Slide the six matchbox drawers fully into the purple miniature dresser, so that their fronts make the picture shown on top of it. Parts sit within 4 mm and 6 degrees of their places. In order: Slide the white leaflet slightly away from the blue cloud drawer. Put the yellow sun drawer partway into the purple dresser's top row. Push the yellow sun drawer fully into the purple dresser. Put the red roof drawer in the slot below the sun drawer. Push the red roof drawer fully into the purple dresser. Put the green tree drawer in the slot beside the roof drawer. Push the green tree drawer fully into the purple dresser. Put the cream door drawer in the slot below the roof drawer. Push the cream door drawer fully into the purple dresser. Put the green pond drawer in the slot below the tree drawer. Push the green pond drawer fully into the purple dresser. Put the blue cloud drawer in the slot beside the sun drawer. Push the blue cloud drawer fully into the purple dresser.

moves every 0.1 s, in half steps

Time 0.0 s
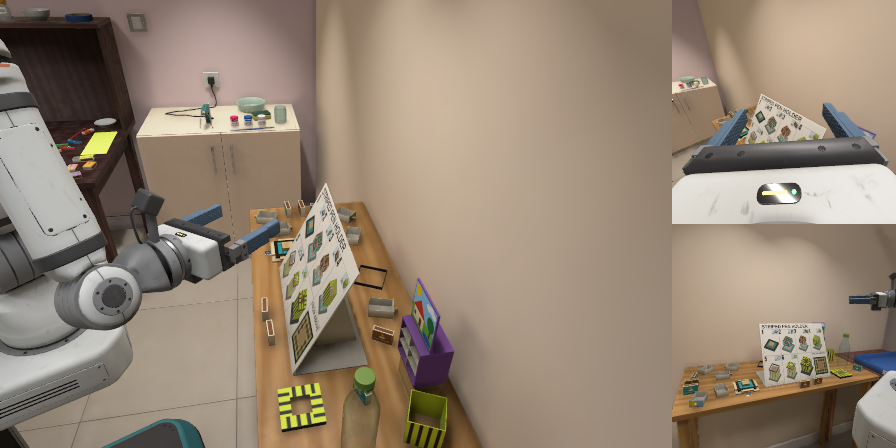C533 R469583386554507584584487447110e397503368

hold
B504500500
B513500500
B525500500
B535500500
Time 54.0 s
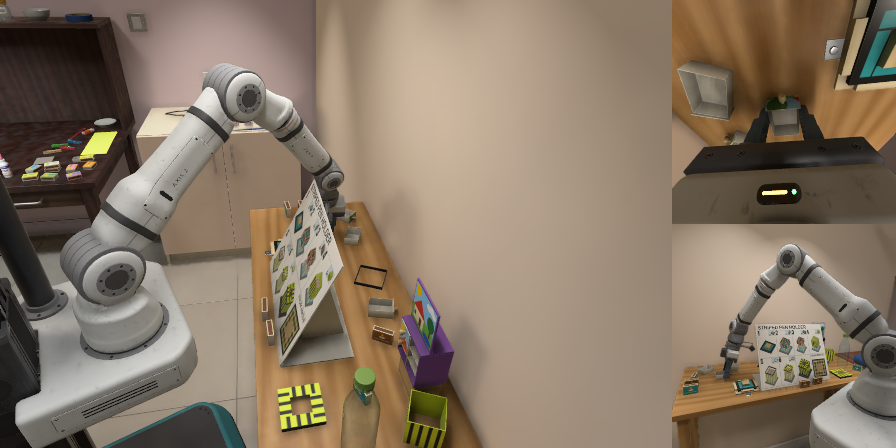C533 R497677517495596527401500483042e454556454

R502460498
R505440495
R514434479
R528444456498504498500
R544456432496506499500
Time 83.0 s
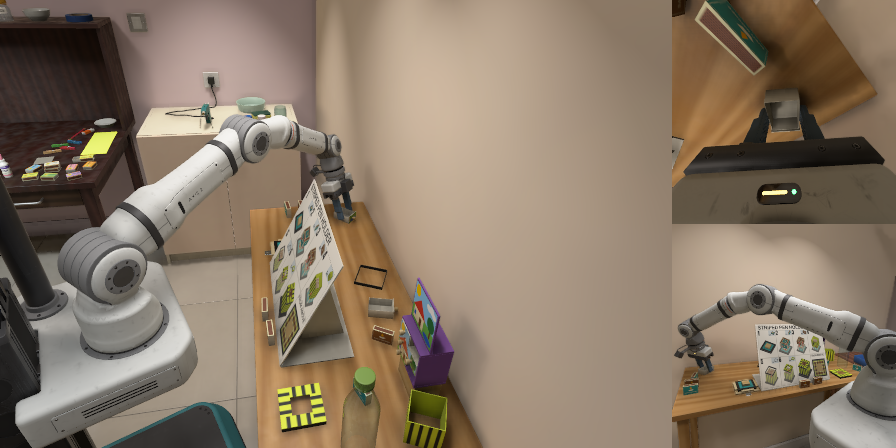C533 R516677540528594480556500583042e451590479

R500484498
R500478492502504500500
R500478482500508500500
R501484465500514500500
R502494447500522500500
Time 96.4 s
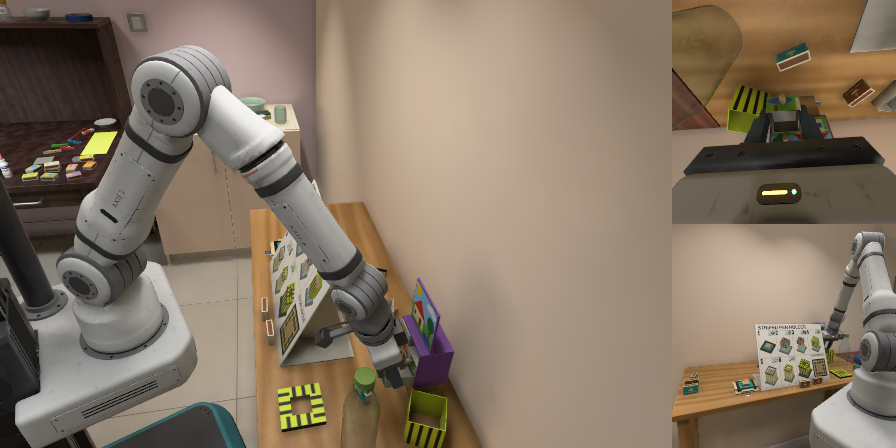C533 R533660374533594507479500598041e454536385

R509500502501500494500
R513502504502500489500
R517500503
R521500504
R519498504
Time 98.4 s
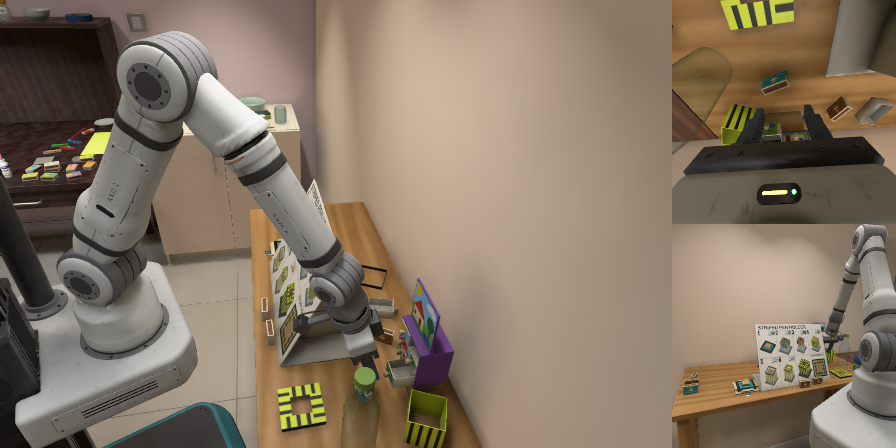C533 R523661380530595506482500598056e449533388

R544502514
R553500510
R557498509
R551498508
R538498507
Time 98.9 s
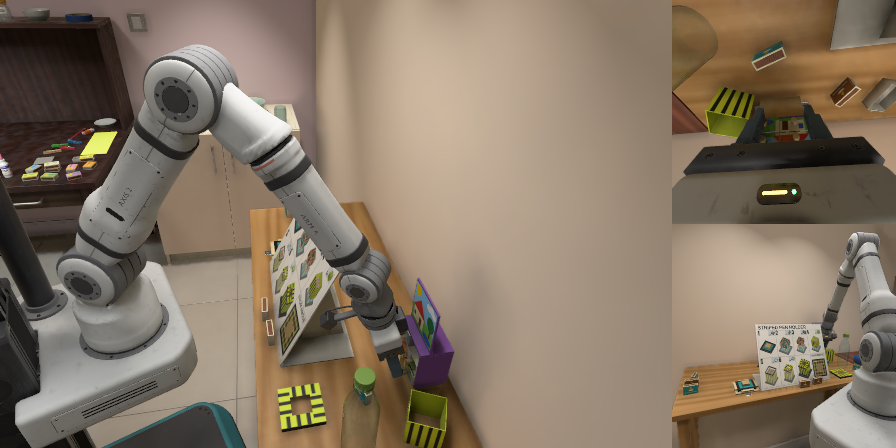C533 R534662383529596505482500598056e456537390

R525498503
hold
hold
hold
R506496501
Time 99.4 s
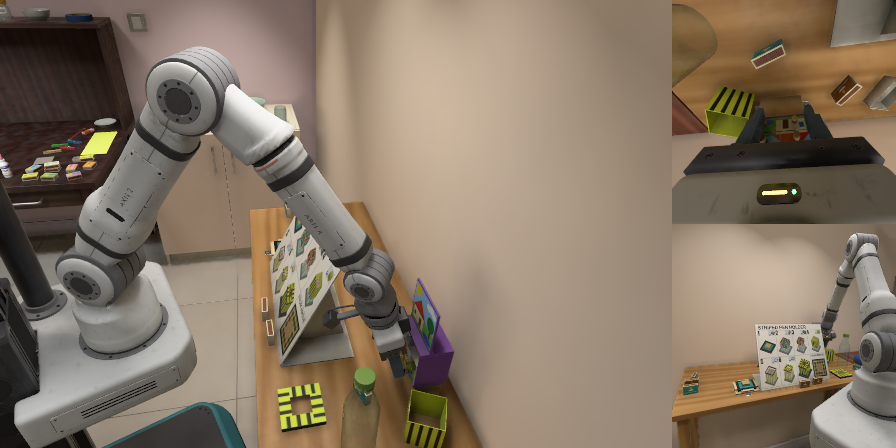C533 R534662382528596505484500599056e457538390

R491494498
R470488494
R453474491502498498504
R464446493
R483422497500502500500
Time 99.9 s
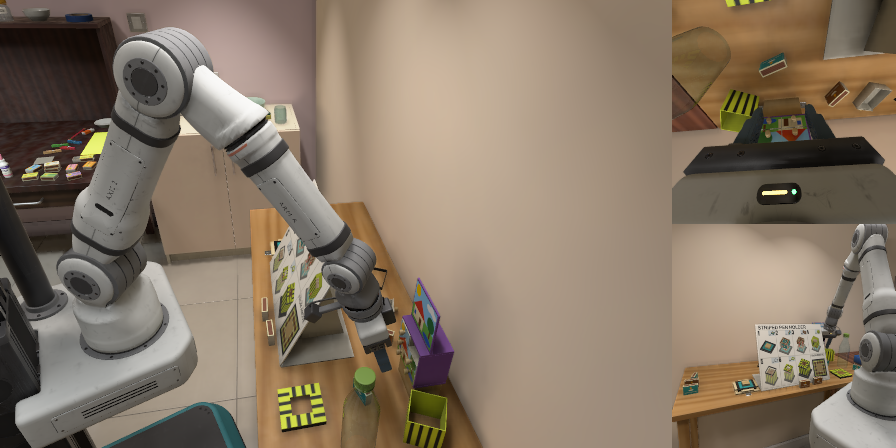C533 R527655381531595506482500598060e448532390

R496402501
R501392504500504500500
R503404516500508502500
R507432533499510506500
R511468553500514508500
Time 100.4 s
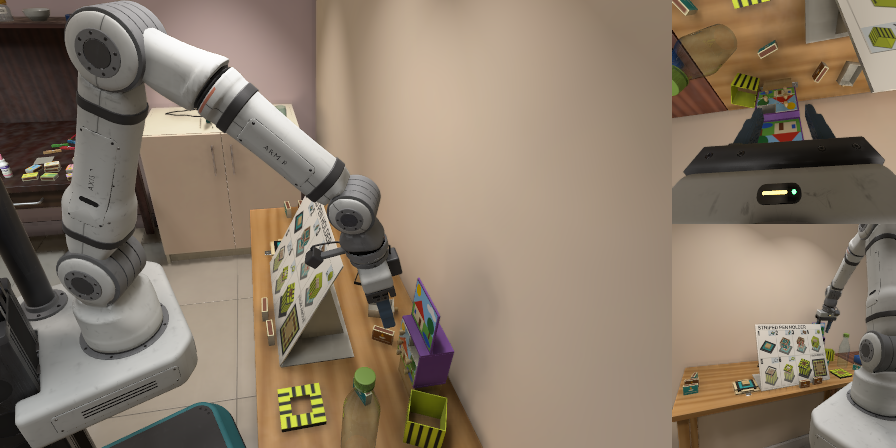C533 R527630386528596503489500599060e433525394

R512498571500516510500
R519520584500516510500
R531532592500514508500
R539536592499510506500
R540536590501508504500
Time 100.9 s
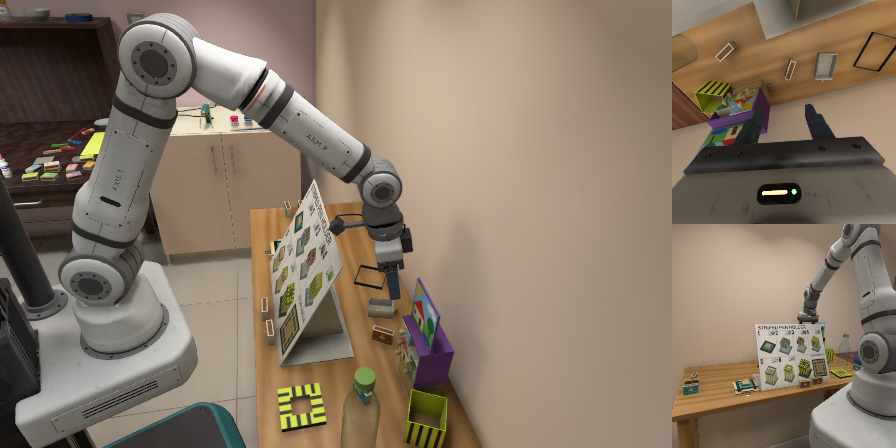C533 R535636409521598499502501600060e443529402

R542538587502506502500
R542544586500504502500
R528558578500504500500
R508570570
R484576550502502498500
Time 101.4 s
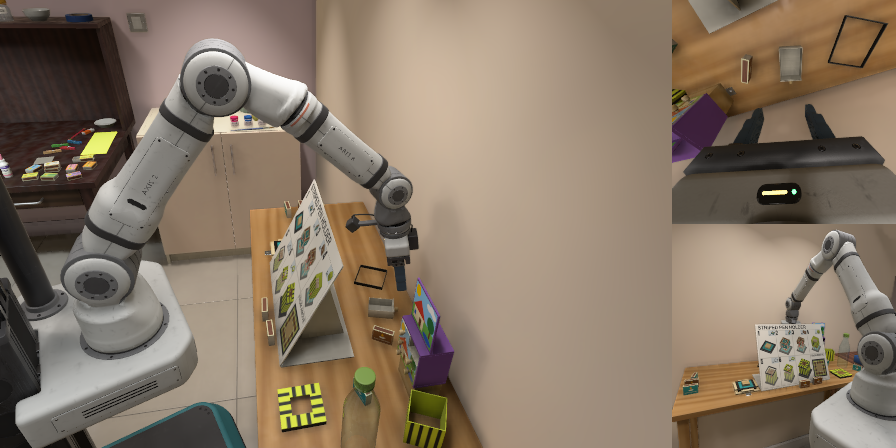C533 R542650429520598498506501600060e457539413

R468578533
R467562517
R473538505
R482522502
R490512500
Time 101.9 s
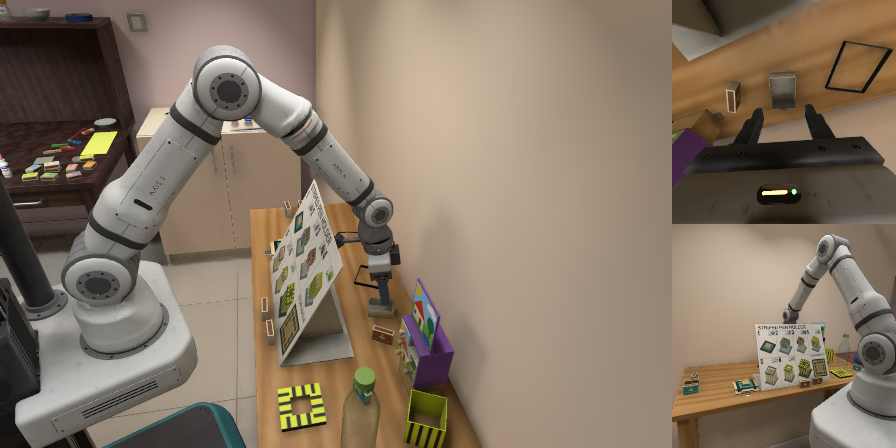C533 R535664434521598499506500600060e460542417

R494506499
R498502498
hold
R500500500
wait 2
R500510500
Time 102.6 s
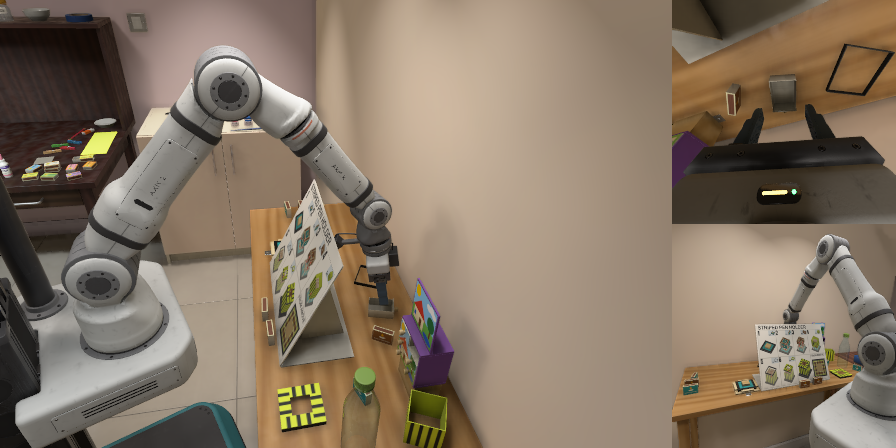C533 R535665434521598499506500600060e460542417

R500520500500502500500
R502536500
R502548500
R502546500
R500536500
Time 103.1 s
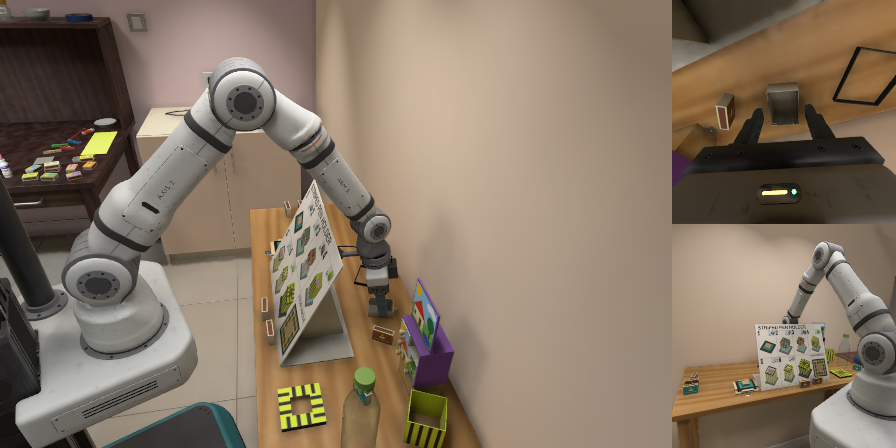C533 R535675434521598499507500600060e466547418

R500522500
R500512500
R502504500500502500500
R500500500
hold
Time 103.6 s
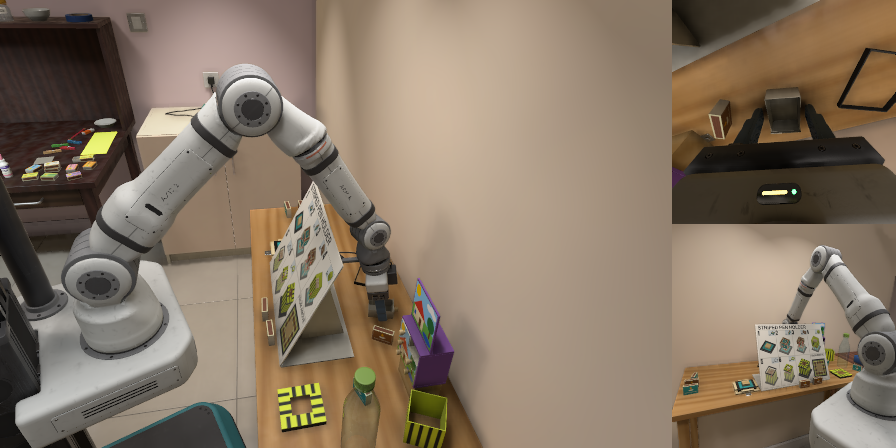C533 R535678434521598498508500600060e468549419

hold
R500500500500500500480
hold
hold
R500498500
hold
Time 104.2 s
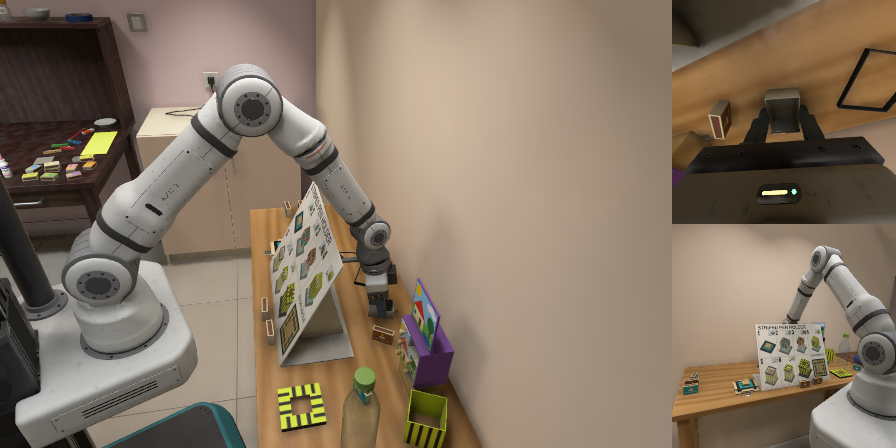C533 R535678434521598498508500600042e468549419

hold
R500498500
R500488500500498500500
R500478500500496500500
R500478500500488500500
R500484500500476500500
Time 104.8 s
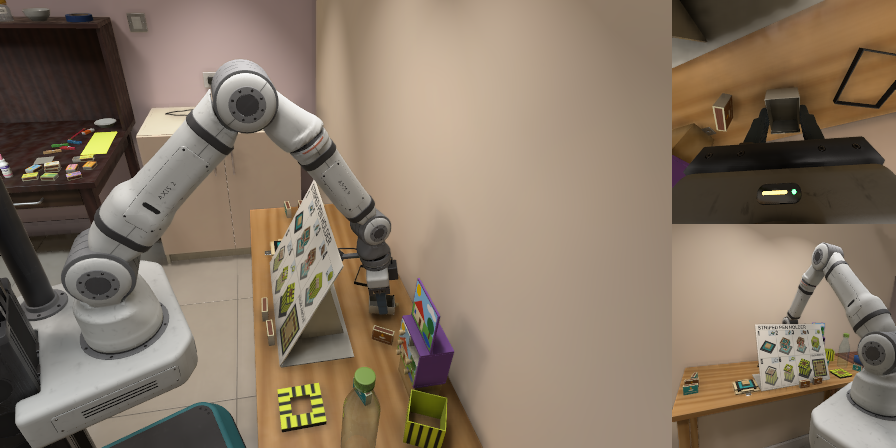C533 R535674434521598499504500600042e466547418

R500492500500460500500
R500496502500448500500
R500500502500440500500
R500500502500438500500
R500500500500436500500
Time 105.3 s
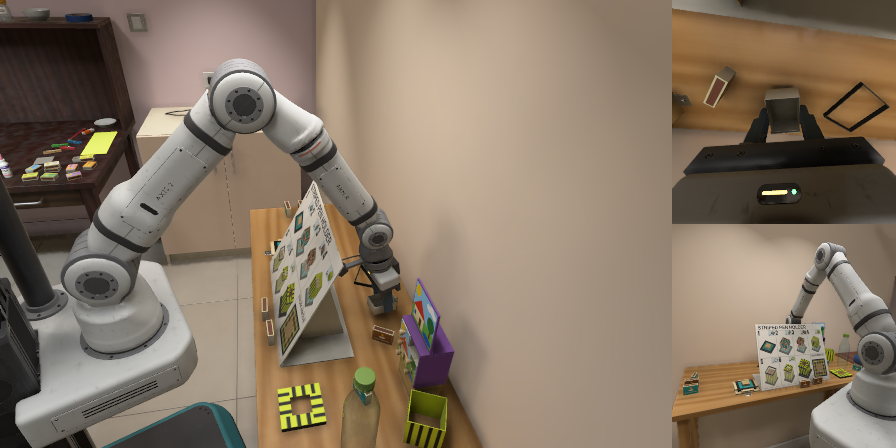C533 R535674434519598509457500590042e466546415

R500500502500432500500
R500500502500432498500
R500500502502432500500
R500500502500432500500
R500500502500432500500
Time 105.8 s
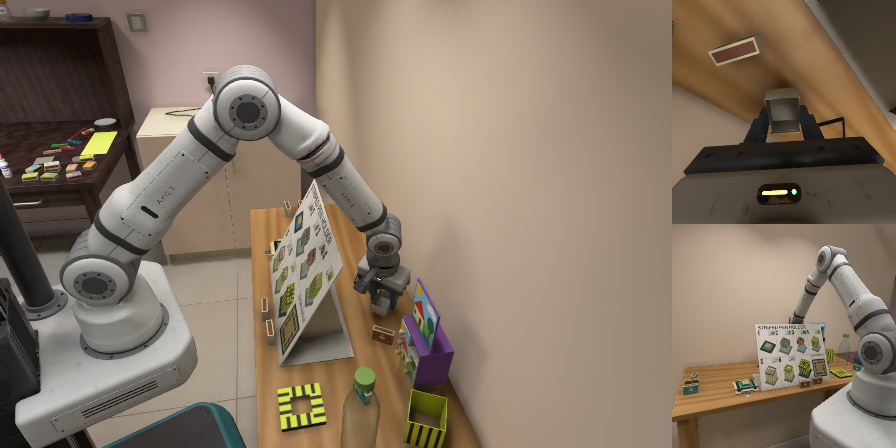C533 R536673435511598518415500553042e469548413

R498500502500430500500
R500500502502432500500
R500500502502440500500
R500502502500448500500
R500508502500462498500
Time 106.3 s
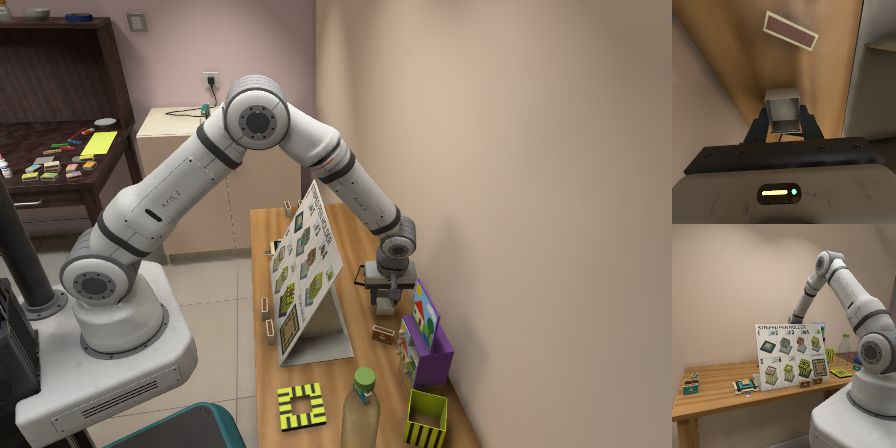C533 R536674435499598521400500495042e472552412

R498518500500478500500
R500520500500490500500
R500518500
R500510500
hold
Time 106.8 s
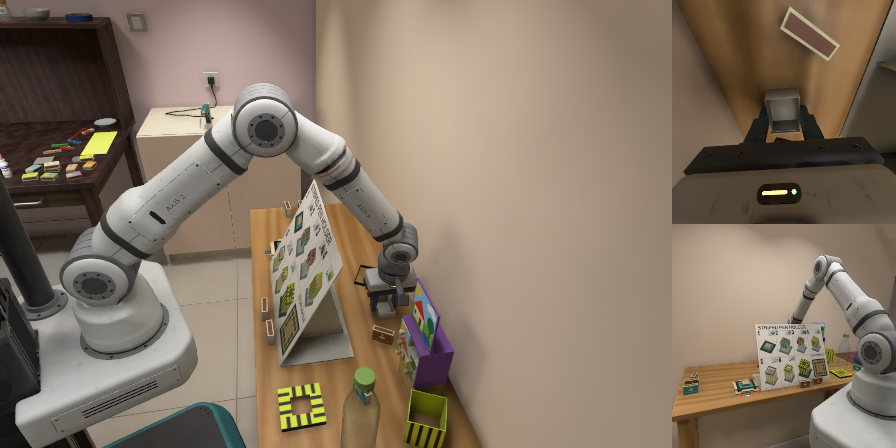C533 R536678435496598521402500480042e475555412

R500500500
hold
R498500500500500500511
hold
R500500500
hold
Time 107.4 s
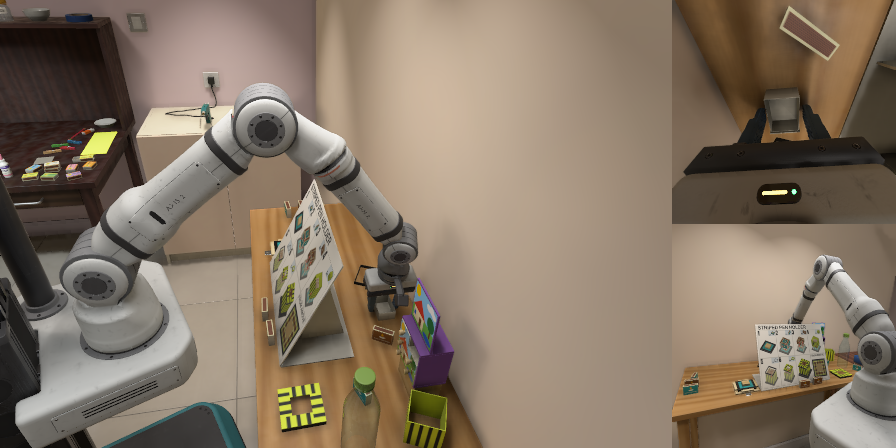C533 R535678435496598521402500480053e475555413

R500498500500500500508
R500486500
R500472500
R500456500500502500500
R500446500500506500500
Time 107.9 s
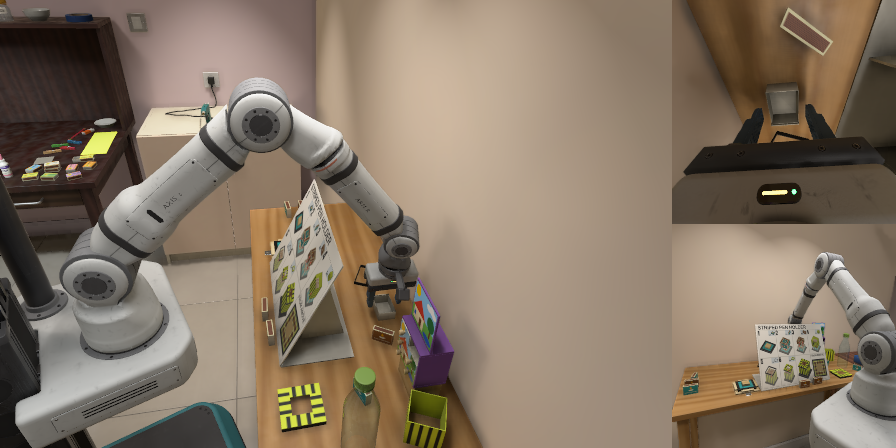C533 R536673435496598521402500481061e472552412

R500458500500516500500
R500478500500530500500
R500492502498546500500
R501496504498558500500
R499500504500570500500
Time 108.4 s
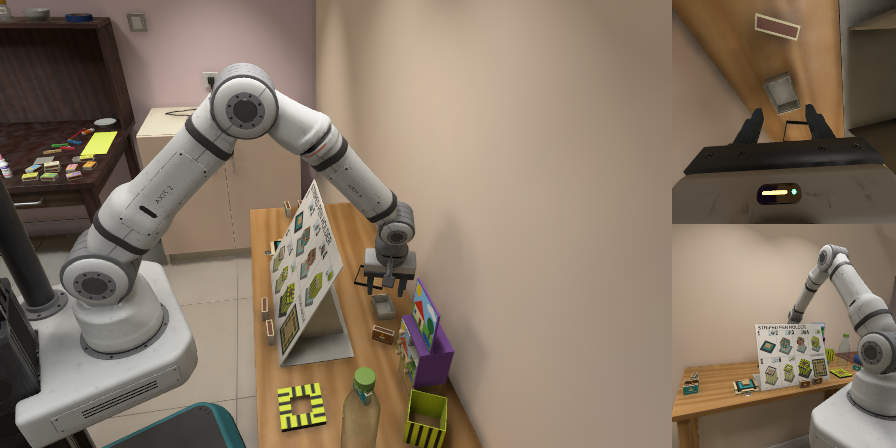C533 R536667436503598520401500514061e467547412

R500500502500578500500
R500498502498578500500
R500498502498578500500
R501500504500576500500
R498500502500572500500
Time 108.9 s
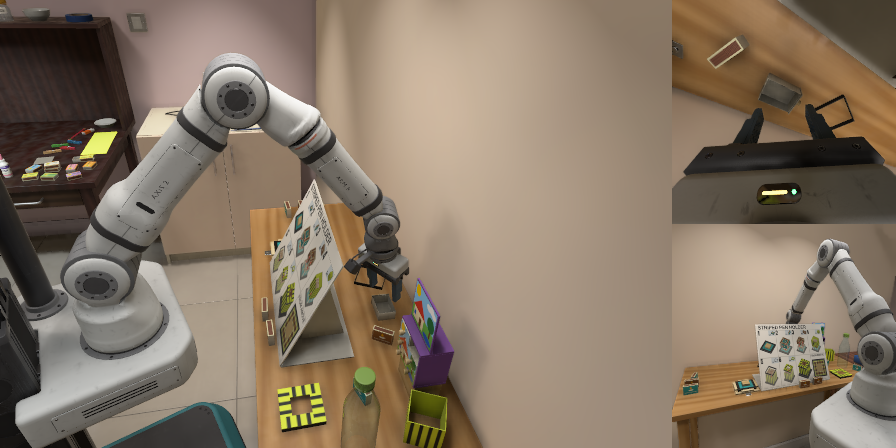C533 R536667437516598512435501576061e463544414

R498498502500568500500
R499498504502566500500
R500500502502566500500
R500502502500566500500
R499500504500568500500
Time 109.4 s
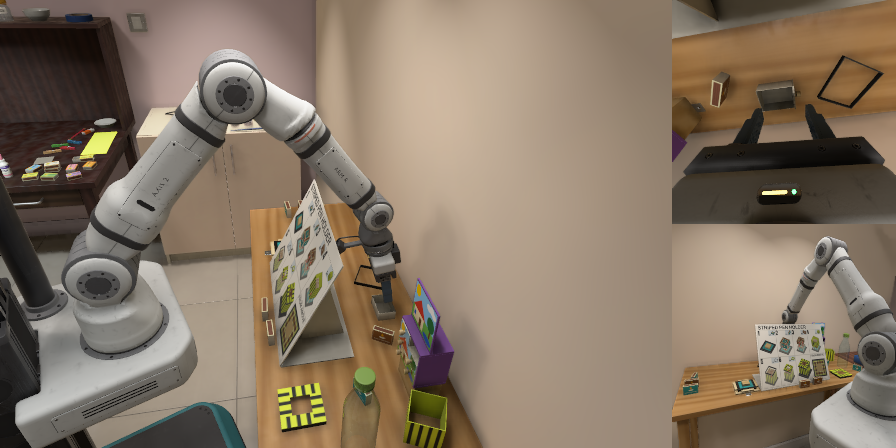C533 R536666437521598502492500600061e462543418

R499500504500568498500
R499500504500570498500
R499500504500572498500
R499498506497576496500
R497498507497578496500
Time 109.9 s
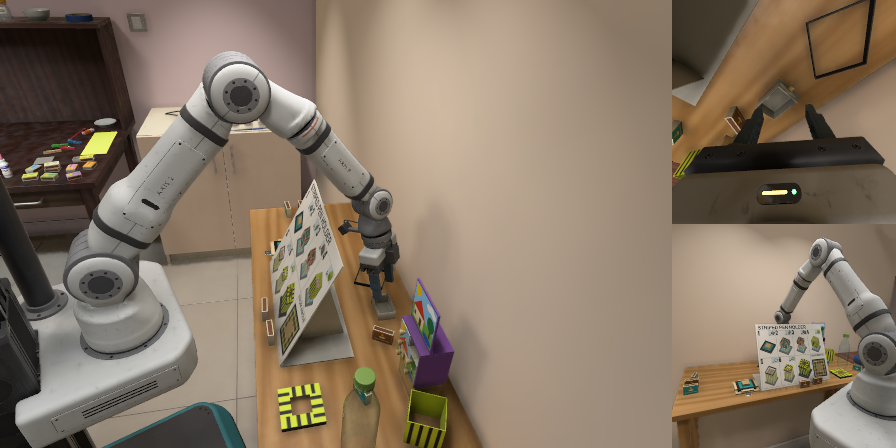C533 R536666439519597487556500583061e462545423

R497500507495578495500
R497500505493576495500
R497500507491568496500
R497500507491556496500
R497500505493538497500
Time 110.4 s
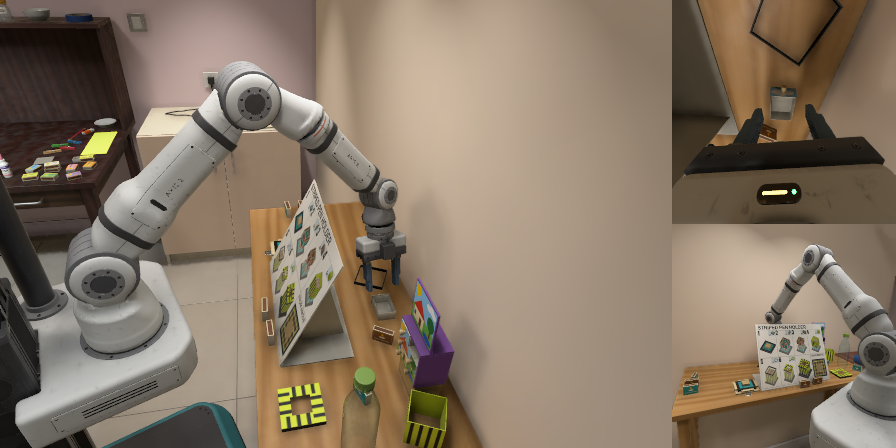C533 R535666440511595472593500536061e465550429

R496500503495524497500
R498500502496514499500
hold
R500500500498504500500
hold
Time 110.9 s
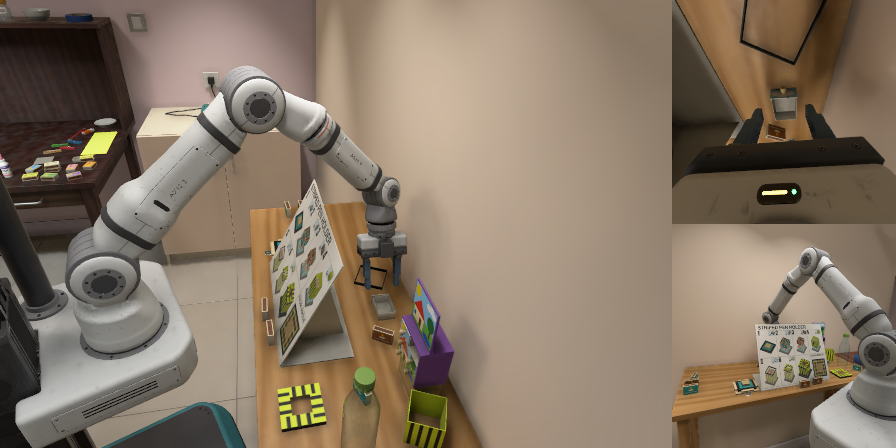C533 R535666441506594467598500519061e467552431

hold
hold
R500506498
R501516494
R503530485500502500500
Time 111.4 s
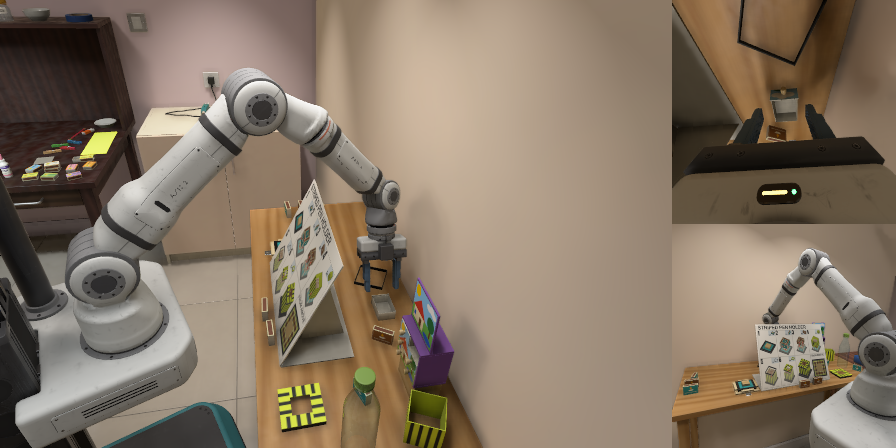C533 R535669440506594466598500518061e467553431

R504540481500504500500
R503540483
R501530485500502500500
R500518490
R501510494
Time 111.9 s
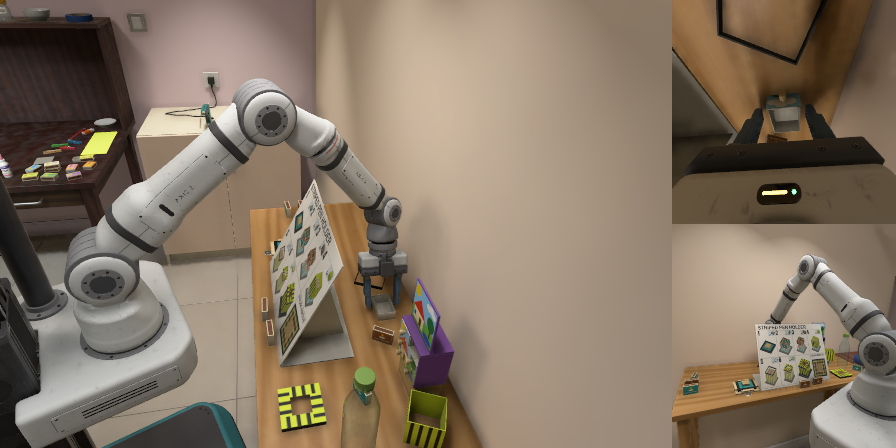C533 R535677436505594466599500516061e471557430

hold
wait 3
R500500500500500500480
hold
hold
hold
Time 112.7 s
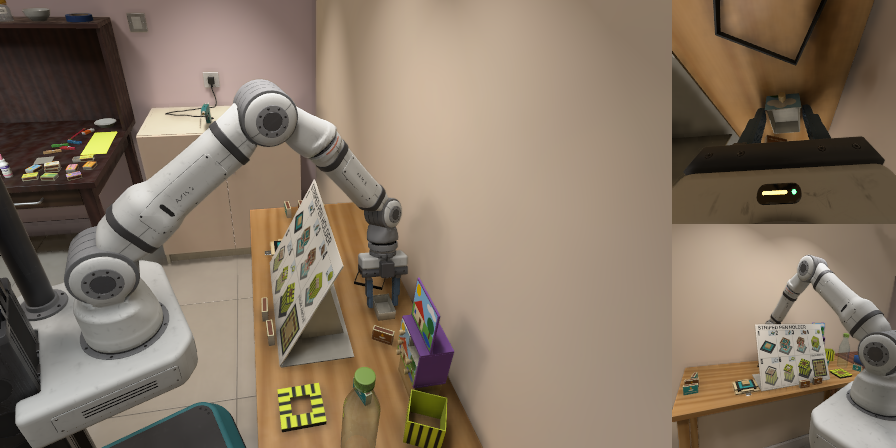C533 R536677436505594466599500516048e472558430

hold
R498498500500500500497
hold
hold
R500498500
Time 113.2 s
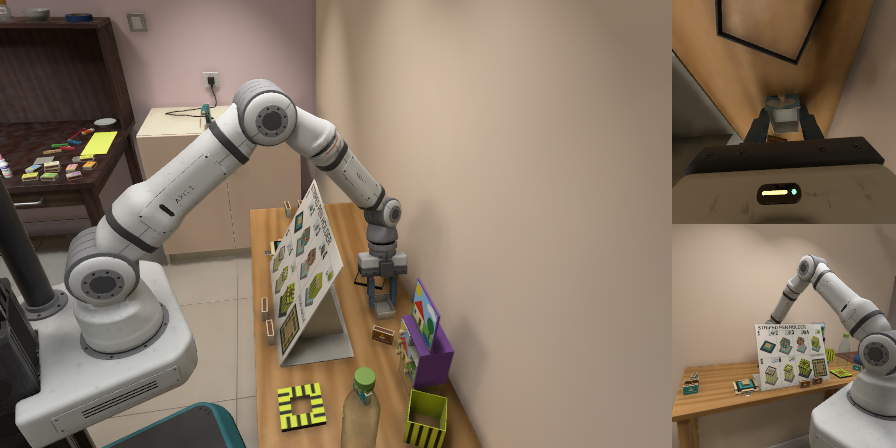C533 R535677436505594466599500516042e472558430

R502486500
R502470500
R500446498502498500500
R501428494502494500500
R502424479504482499500
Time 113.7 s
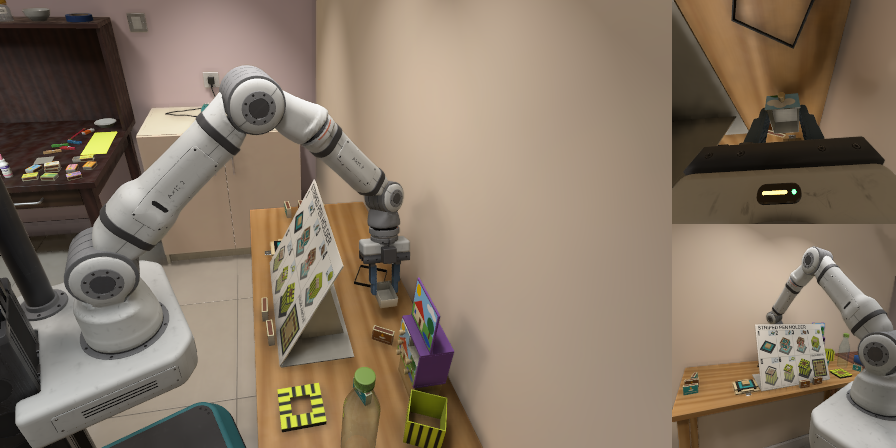C533 R536664435507594467598500520042e467551428

R504430467504468501500
R504428450507454503500
R502422440509444504500
R497420435507438505500
R491420433505436505500
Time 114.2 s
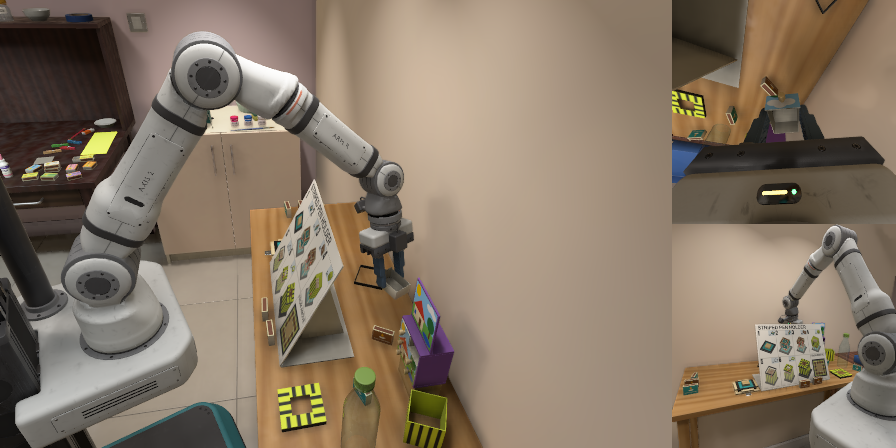C533 R535644420517596480577500564042e454537414

R480428433505434503500
R469434429503434504500
R465446425500436502500
R466456421500440500500
R470466412500444500500
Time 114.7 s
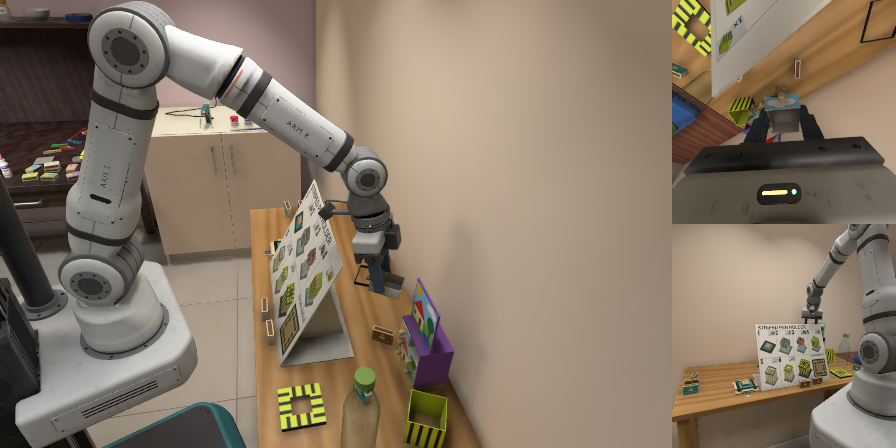C533 R527629400523597494529499596042e435526401

R477472407498446500500
R486490409498452500500
R491512414498458502500
R495542425499466504500
R498566441499476504500
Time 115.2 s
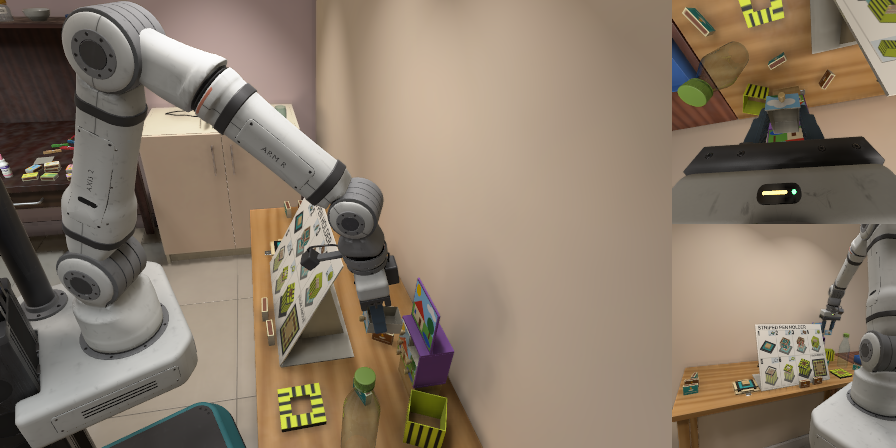C533 R523630379522597502493499600042e433525392

R504576460497484507500
R510570478496488511500
R518548490495494517500
R524524499494498522500
R519508502497500517500
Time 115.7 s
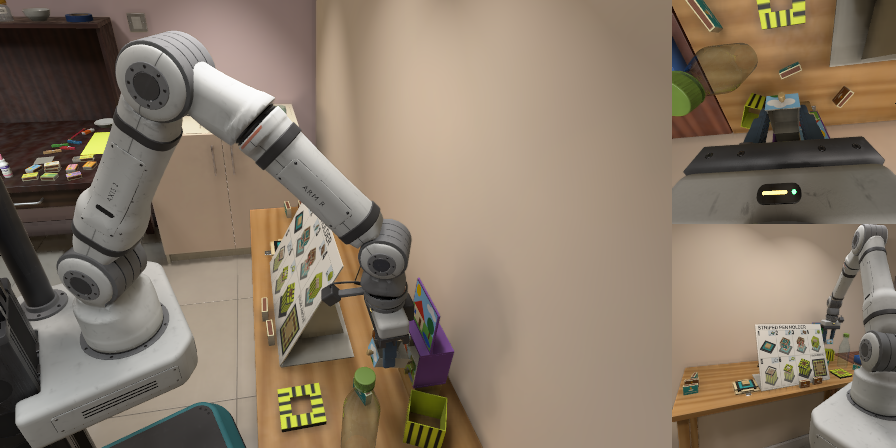C533 R528646373508600501483501599042e449533388

R511502502498500509500
hold
R500500502
hold
hold
R506498501500500502500
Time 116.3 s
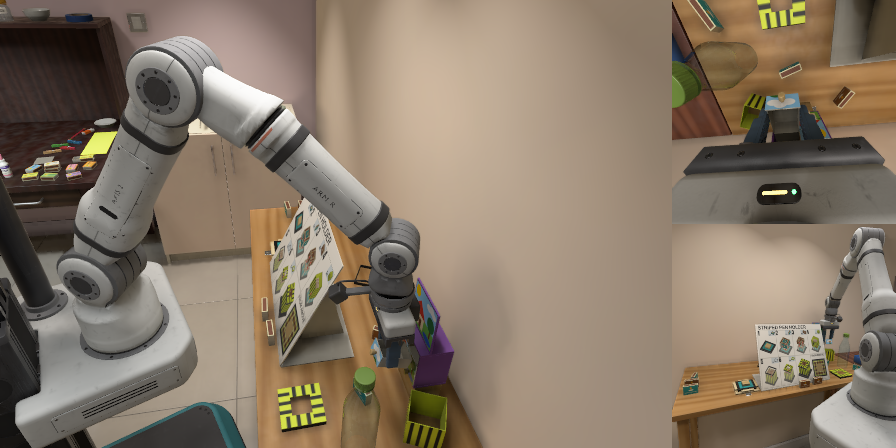C533 R528646373506600500483501599042e451534388

R515496503
R517496505
R515494503
R508492500502500489500
R506492501504500479500
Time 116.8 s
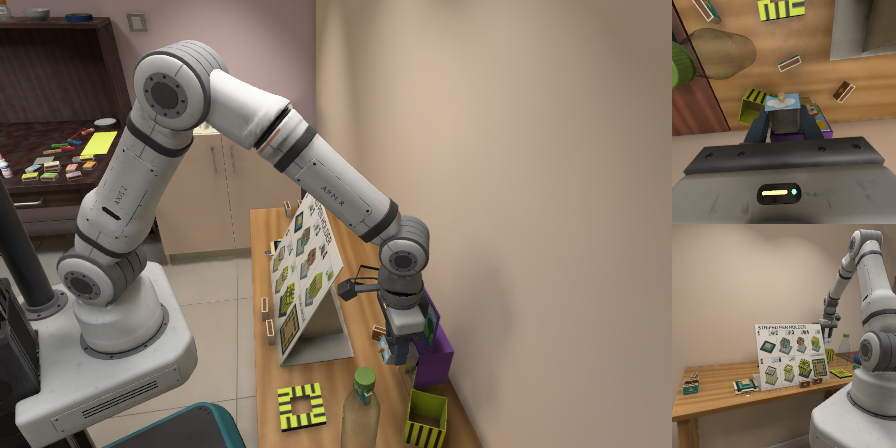C533 R532645374507600500483501599042e453535389

R502496502507500472500
R504504501508498468500
R508508500506500470500
R510508500505500475500
R508506500503500485500
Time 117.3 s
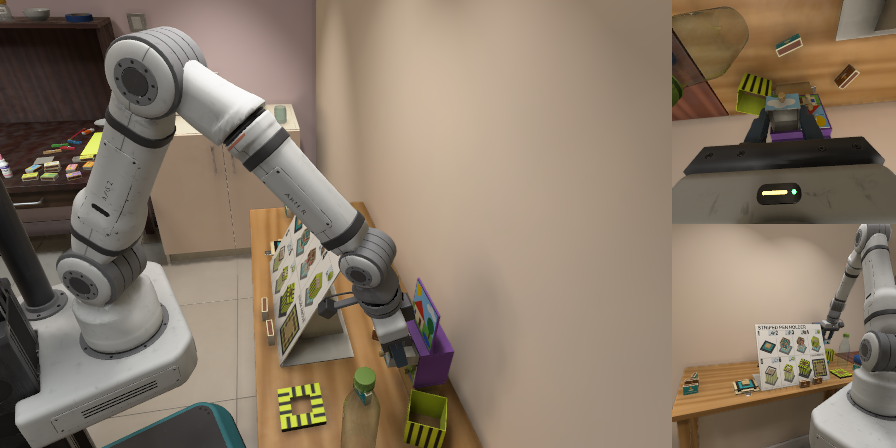C533 R533646374532594506483500598041e446531388

hold
hold
R507500503500500498500
R511500502501500496500
R515500503501500496500
